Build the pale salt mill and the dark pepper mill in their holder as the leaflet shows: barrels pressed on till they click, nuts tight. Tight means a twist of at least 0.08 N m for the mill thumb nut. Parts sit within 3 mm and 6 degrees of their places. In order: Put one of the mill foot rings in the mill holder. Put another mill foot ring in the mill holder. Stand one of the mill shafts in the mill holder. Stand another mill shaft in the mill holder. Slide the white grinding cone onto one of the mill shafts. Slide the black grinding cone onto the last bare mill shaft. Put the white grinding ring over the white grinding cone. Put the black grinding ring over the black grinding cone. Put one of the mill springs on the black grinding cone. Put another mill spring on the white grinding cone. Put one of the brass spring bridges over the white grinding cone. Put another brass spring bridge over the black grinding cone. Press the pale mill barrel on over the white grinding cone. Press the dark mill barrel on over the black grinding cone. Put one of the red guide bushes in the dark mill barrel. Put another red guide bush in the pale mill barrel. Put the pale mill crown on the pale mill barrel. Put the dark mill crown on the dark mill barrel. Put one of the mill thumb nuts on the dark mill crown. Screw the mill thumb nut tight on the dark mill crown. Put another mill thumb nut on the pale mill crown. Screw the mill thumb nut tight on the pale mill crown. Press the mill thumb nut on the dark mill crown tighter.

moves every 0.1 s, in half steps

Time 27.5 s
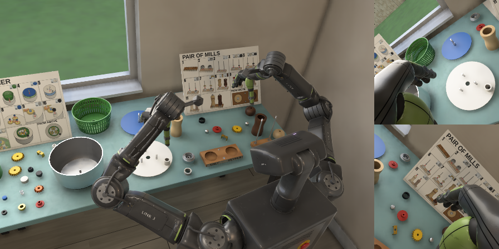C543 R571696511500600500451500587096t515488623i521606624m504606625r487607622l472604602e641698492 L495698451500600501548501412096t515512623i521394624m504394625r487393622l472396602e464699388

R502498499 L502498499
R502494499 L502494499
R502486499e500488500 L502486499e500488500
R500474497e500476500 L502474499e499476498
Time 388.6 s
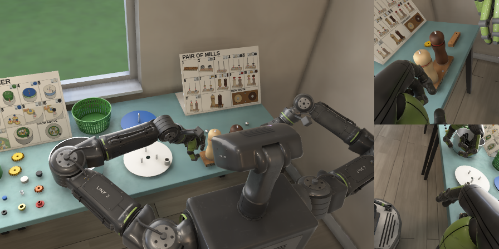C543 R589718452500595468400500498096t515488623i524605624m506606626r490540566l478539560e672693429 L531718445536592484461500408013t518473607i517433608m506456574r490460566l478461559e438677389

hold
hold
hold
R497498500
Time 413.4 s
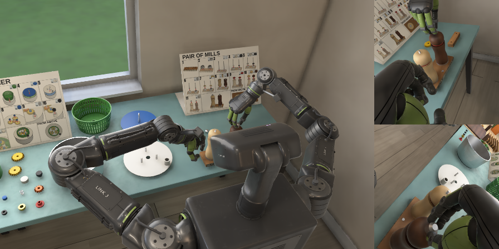C543 R570726499500600500407500463009t514535624i523560625m506558624r490540558l479540553e636697459 L531718445536592484461500408013t518473607i517433608m506456574r490460566l478461559e438677389

R503506497502608499500
R502506496501608502500r500501499l500501499
R499506496500604503500
R497506497500598500500
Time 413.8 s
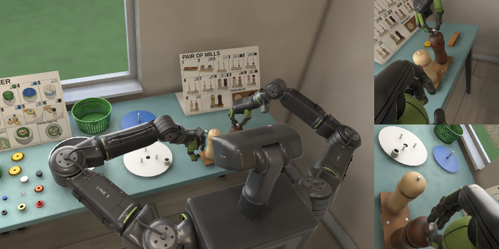C543 R570726499500600500408500539009t514535624i523560625m505558624r490541557l478541552e652697450 L531718445536592484461500408013t518473607i517433608m506456574r490460566l478461559e438677389

R497506497500594500500r499501499l500501499
R497506497500594500500
R499506496500596500500
R499506496500602500500
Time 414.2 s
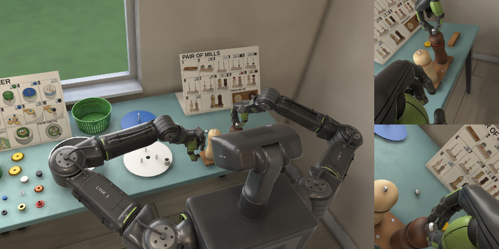C543 R570726499499600500456500590009t514535624i523560625m505558624r490542556l478542551e652695450 L531718445536592484461500408013t518473607i517433608m506456574r490460566l478461559e438677389

R499506498500608500500
R499508498502612499500
R499506498500602497500t502512496i499493498m500495498r500501500e420496544
R499502498500562497500t501503499i500498499m500499499r500501500
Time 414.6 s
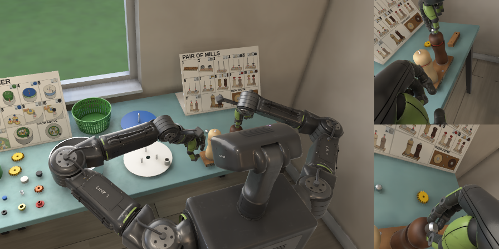C543 R570726499498600500528500596009t514535624i524560625m505558624r490542556l478542551e638695458 L531718445536592484461500408013t518473607i517433608m506456574r490460566l478461559e438677389

R500500497t500499500i500501500m500501500r500499500
R502498496t500497500i500503500m500503500r500499500
R502494496499490498500
R500494497500450500500
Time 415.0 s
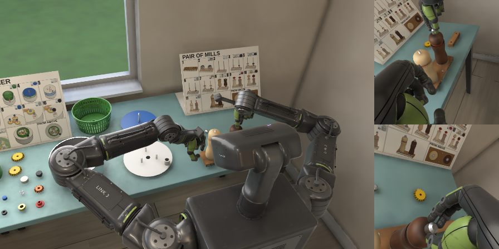C543 R570726499499600500524500597015t514532624i524562625m505561624r490542556l478542551e636694459 L531718445536592484461500408013t518473607i517433608m506456574r490460566l478461559e438677389

R500494497500410500500m500501500l500500501
R502496496500394500500t501499500i500501500m500502500r500499504l500499501
R502496496500392500500m501502501l501498505e566500457
R502496499501396502500r500501505l500499503
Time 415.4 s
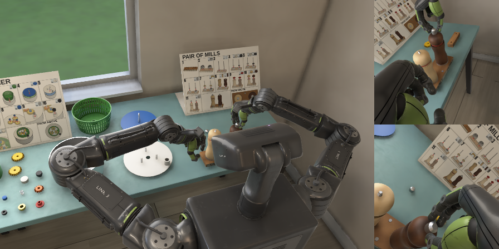C543 R570726499501600500450501587017t515531624i524563625m506563625r490541559l478540554e651695451 L531718445536592484461500408013t518473607i517433608m506456574r490460566l478461559e438677389

R500496500500402503500r500500505
R500498500498404501500l500500502
R500498500501406502500r500499503
R499498498501406502500t500499501m500501500r500500502
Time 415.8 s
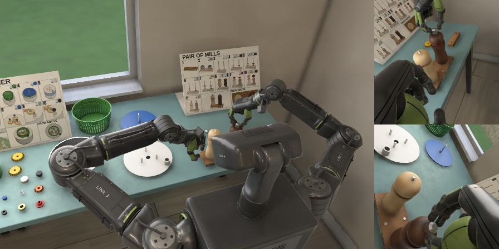C543 R570726499500600500405500532018t515531624i524563625m506563625r490540564l478540556e652697450 L531718445536592484461500408013t518473607i517433608m506456574r490460566l478461559e438677389

R499498498500400500500r500500502l500500502
R499496498500394500500t500504500i500496500m500495500l501499503
R499498498500390500500t500505500m500495500
R497498497500398500500t500505500i500496500m500495500l501499502e410490545
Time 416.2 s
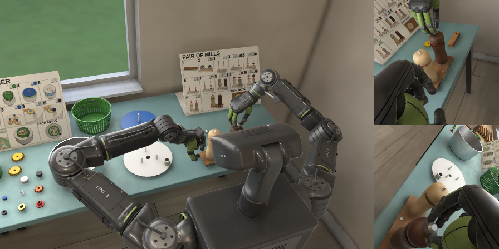C543 R570726499499600500410499456013t515533625i524561625m506560625r490541566l479539559e639698458 L531718445536592484461500408013t518473607i517433608m506456574r490460566l478461559e438677389

R497496497500438500500t500499500i500497500m499500500
Rt501507498i499497499m500497499
Rt501514495i499494498m500494497r500500497l500500497
Rt502517494i499494497m500493496l501500497
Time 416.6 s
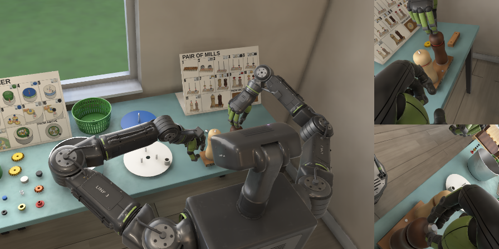C543 R570726499499600500420499441010t515534624i524560625m506559625r490541564l479539558e632697461 L531718445536592484461500408013t518473607i517433608m506456574r490460566l478461559e438677389

Rt501512496i499495498m500494497r500500497
R499498498t501512497i498493498r500500497l501501498
Rl500500498
Rt501512496m499493498r500500497l500500498
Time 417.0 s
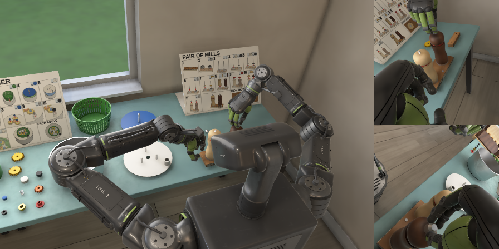C543 R570726499500600500419500441010t515534624i523560625m507559625r490540561l479540555e632697461 L531718445536592484461500408013t518473607i517433608m506456574r490460566l478461559e438677389

R500498497500498500500t501513496r500500497l500500498
R500502497t501514495l500501498
R499506498500510500500i499492497r500501497l500501498
R499508498500552500500l500501498
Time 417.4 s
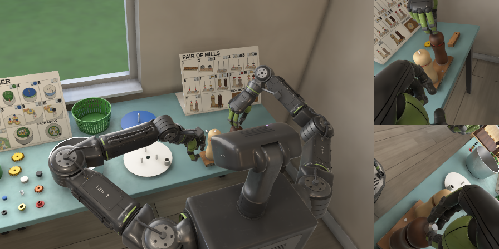C543 R570726499500600500415500447009t514535624i524560625m506558625r490541558l479540553e632697460 L531718445536592484461500408013t518473607i517433608m506456574r490460566l478461559e438677389

R500506497502592499500t502516495i499491497m500493497
R503506495500608500500t503517494m500492496r500501499l500501499e589498454
R502504496500608500500l500501499
R500504497500602500500t504516494
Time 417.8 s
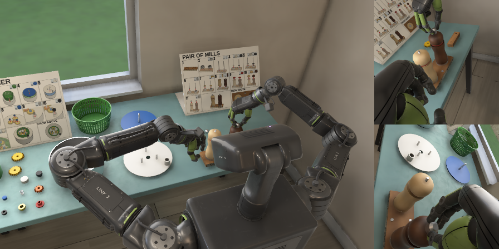C543 R570726499501600500401501512008t513536624i524559625m506558625r490542557l478541551e649697452 L531718444536592484461500408013t518473607i517433608m506456574r490460566l478461559e438678389

R497504497501598502500r499501499
R497504497501596502500
R499504496501596502500
R499504496500598500500e480512514
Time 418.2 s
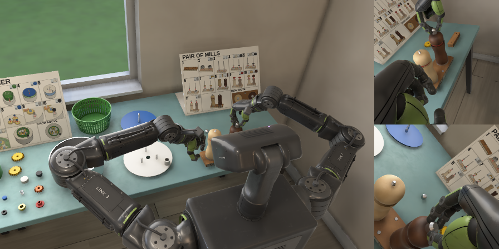C543 R570726499500600500440500580008t514536623i525559625m506558625r490542556l478542551e654696449 L531718445536592484461500408013t518473607i517433608m506456574r490460566l478461559e438678389

R497506497500604500500
R497506500500610500500t505516495i497491497e440498541
R499506498500614500500
R499504498502602499500t503510497i498494498m500495498e422494543
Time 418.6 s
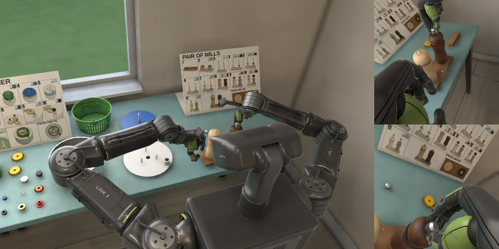C543 R570727499498600500516500599008t515536624i524559625m506558625r490542556l478542551e642696456 L531718445536592484461500408013t518473607i517433608m506456574r490460566l478461559e438677389

R499500498500558497500t500503499i500498499m500499499
R500498497500520497500t499499500i501501500m500502500
R502496496t499497500i501503500m500504500
R503492497500486500500e513482494
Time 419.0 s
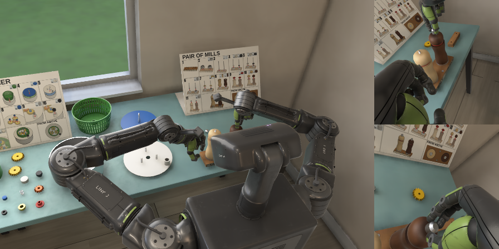C543 R570727499499600500531500595013t514533624i525562625m506561625r490542556l478542551e635695459 L531718445536592484461500408013t518473607i517433608m506456574r490460566l478461559e438677389

R500492497500442500500i500502500e548478477
R500494497500406500500e575498460
R502498496500392500500t501500500m500501500r500499502l500499501
R503496497500394500500t501499500i499501500r501497503l501497503
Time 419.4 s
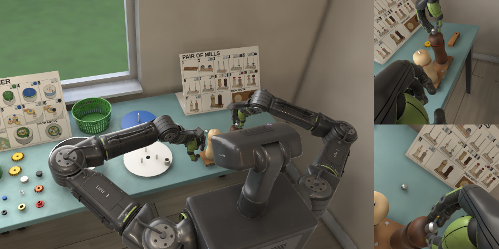C543 R570726499500600500465500594016t514532624i525563625m506563625r490542557l478541551e648694453 L531718444536592484461500408013t518473607i517433608m506456574r490460566l478461559e438677389

R502496499501398502500t501498500m500501500r500498506l500499504
R499496498500402503500r500499504l501499503
R499498498498404501500r500500503l500501504
R500496500501406502500r500500502l501499504
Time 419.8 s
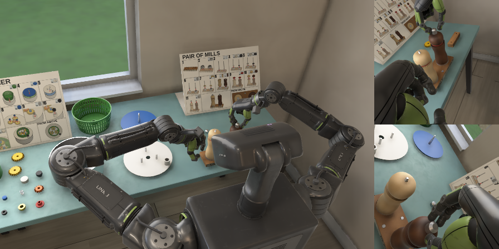C543 R570726499501600499412501547018t514530624i524564625m506563625r490540562l478540556e653696449 L531718445536592484461500408013t518473607i517433608m506456574r490460566l478461559e438677389

R500498500501404502500t501499501r500500502l501499504
R499498498500400500500r500500502
R499498498500394500500t500504500i500495500m501496500r500500503
R499498498500388500500t500505500l500500501
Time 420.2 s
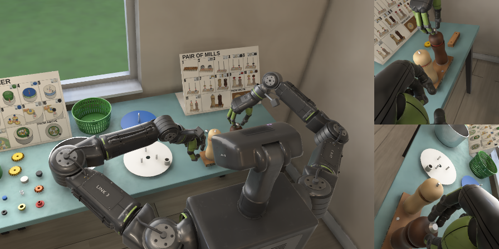C543 R570726499500600500404500472016t515531624i524562625m506562625r490540565l479539559e643698455 L531718445536592484461500408013t518473607i517433608m506456574r490460566l478461559e438677389

R499496498500400500500t500505500i500495500
R497496497500444500500t500502500i500499500m500496500e446486526
Rt501505498i499497499m499498499l500500499
R502498496502498499500t501512496i499494498m499496498r500500498l500500498
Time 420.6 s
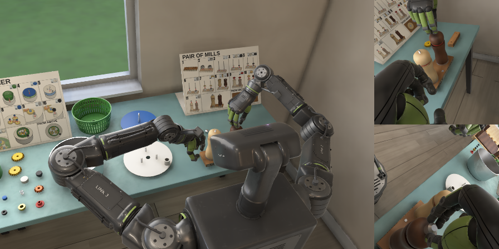C543 R570726499499600500420499440012t515533624i524560626m506559625r490540566l479539559e632696461 L531718445536592484461500408013t518473607i517433608m506456574r490460566l478461559e438677389

Rt502519493i498491496m499493496r500500497l501500497
hold
Ri498490497m500492497r500500497l501501497
Rr500500497
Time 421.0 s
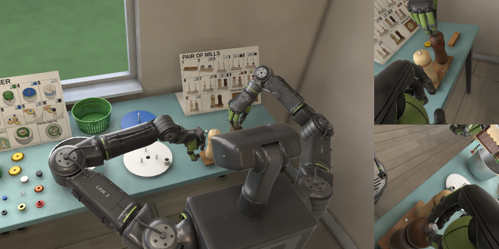C543 R570726499499600500420499440009t515535624i524560625m506559624r490540562l479539556e632697461 L531718445536592484461500408013t518473607i517433608m506456574r490460566l478461559e438677389

R500496497m500493497l500500498
R500498497r500500497l500500498
R500502497
R500504497499514498500r500501497l500501498
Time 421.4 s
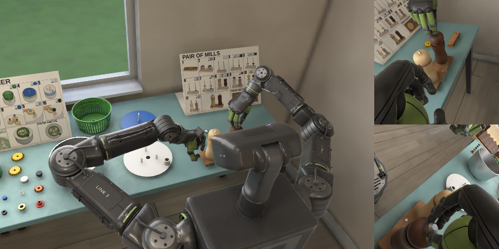C543 R570726499499600500419499441009t515535624i524559626m506558624r490540559l479540554e632697461 L531718445536592484461500408013t518473607i517433608m506456574r490460566l478461559e438677389

R500504497499556498500
R500504497502594499500
R503504497502608499500r500501498l500501498
R502504496501608502500e576490454
